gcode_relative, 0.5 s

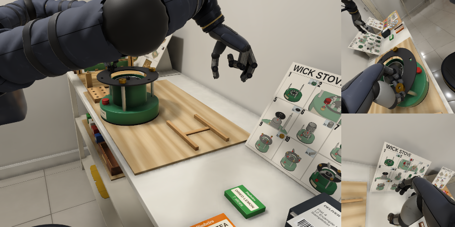R 611 -330 261, 0 1 -100, 77 -64 0, 56, tips 15 11 124, 24 82 125, 6 82 126, -10 40 66, -21 39 60. L 452 169 183, -1 -1 -100, -14 99 -1, 17, tips 15 -31 123, 25 -63 126, 6 -63 125, -10 -42 56, -22 -42 51. Base. Camera 103 -832 479, 48 76 -43, 85 -53 2

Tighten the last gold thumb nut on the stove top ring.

T2 G91 G1 X0.7 Y-0.5 Z-0.2 A0.0 B0.0 C-54.0 S2.4
T2 M100 (thumb) -0.7 3.6 1.9
T2 M100 (index) -0.4 -1.1 -0.1
T2 M100 (middle) 0.0 -1.9 0.9
T2 M100 (ring) 0.4 -1.1 -0.7
